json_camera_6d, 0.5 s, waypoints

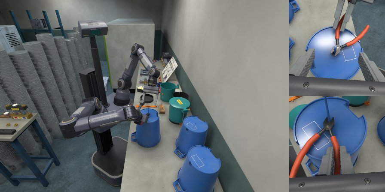R 3 161 957, 36 30 89, 87 23 -43, 11. L 34 50 1006, -17 98 -11, -97 -14 22, 80. Base. Camera 908, 0 -84 -54
{"right": {"position": [0.003, 0.161, 0.957], "rotation": [0.331, -0.927, 0.177, 0.873, 0.229, -0.430], "gripper": 0.011}, "left": {"position": [0.034, 0.050, 1.006], "rotation": [-0.198, -0.144, -0.970, -0.966, -0.139, 0.218], "gripper": 0.080}, "base": [0.000, 0.000, 0.000]}

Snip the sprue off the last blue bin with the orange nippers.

{"right": {"position": [0.003, 0.162, 0.958], "rotation": [0.333, -0.924, 0.186, 0.872, 0.227, -0.433], "gripper": 0.024}, "left": {"position": [0.034, 0.049, 1.006], "rotation": [-0.198, -0.145, -0.969, -0.966, -0.139, 0.218], "gripper": 0.080}, "base": [0.000, 0.000, 0.000]}
